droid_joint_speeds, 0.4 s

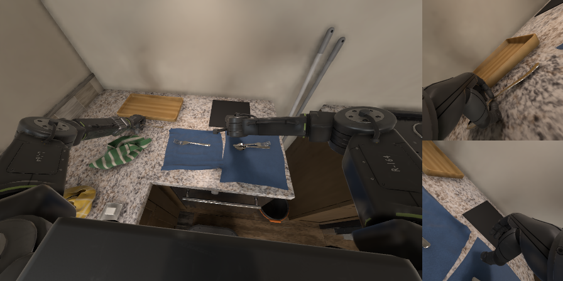R joints 82 23 -110 95 29 -60 94, 577 -29 1014, 15 2 -99, 98 9 15, 37, tips 12 15 104, 17 64 105, 3 64 105, -10 65 102, -23 66 92. L joints 75 48 -130 50 67 9 47, 633 452 922, 25 -2 -97, -97 5 -25, 3, tips 15 -28 90, 15 -50 91, 5 -36 62, -8 -34 55, -18 -33 50. Torso joints 882. Base. Head 6 54. Camera 128 9 1542, 58 6 -81, 10 -100 0

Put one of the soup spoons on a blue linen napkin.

[0.00, 0.00, 0.00, 0.00, 0.00, 0.00, 0.00, 0.54, 0.000, 0.000, 0.000, 0.000, 0.000, 0.000, 0.000, 0.000, 0.000, 0.000, 0.000, 0.000, 0.000, 0.000, 0.000, 0.00, 0.00, 0.00, 0.00, 0.00, 0.00, 0.00, 1.00, -0.002, 0.003, 0.002, 0.000, -0.001, 0.002, 0.000, 0.000, 0.005, 0.000, -0.002, 0.003, 0.001, 0.000, 0.003, 0.000, 0.000, 0.000, 0.000, 0.00, 0.00]
